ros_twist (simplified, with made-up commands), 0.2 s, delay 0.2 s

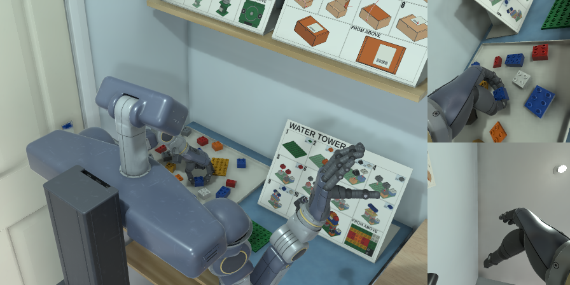R 294 -414 530, 53 -74 42, -13 41 90, 96, tips 15 -12 123, 21 106 124, 4 106 125, -13 107 122, -28 104 102. L 511 243 25, 0 0 -100, -79 61 0, 25, tips 15 -26 124, 24 -65 125, 6 -67 125, -10 -40 58, -21 -39 53. Base. Camera -584 -744 1229, 62 53 -58, 65 -76 1

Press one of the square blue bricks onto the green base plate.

right_twist: {linear: {x: 0.000, y: 0.000, z: 0.000}, angular: {x: 0.00, y: 0.00, z: 0.00}}
right_gripper: {position: 0.096}
right_thumb: {thumb_x: 0.000, thumb_y: 0.000, thumb_z: 0.000}
right_index: {index_x: 0.000, index_y: 0.000, index_z: 0.000}
right_middle: {middle_x: 0.000, middle_y: 0.000, middle_z: 0.000}
right_ring: {ring_x: 0.000, ring_y: 0.000, ring_z: 0.000}
right_little: {little_x: 0.000, little_y: 0.000, little_z: 0.000}
left_twist: {linear: {x: -0.003, y: -0.017, z: 0.071}, angular: {x: -0.01, y: 0.01, z: 0.13}}
left_gripper: {position: 0.011}
left_thumb: {thumb_x: 0.000, thumb_y: 0.000, thumb_z: 0.000}
left_index: {index_x: 0.000, index_y: 0.000, index_z: 0.000}
left_middle: {middle_x: 0.000, middle_y: 0.000, middle_z: 0.000}
left_ring: {ring_x: -0.005, ring_y: -0.004, ring_z: -0.002}
left_little: {little_x: 0.000, little_y: 0.000, little_z: 0.000}
cmd_vel: {linear: {x: 0.000, y: 0.000}, angular: {z: 0.00}}
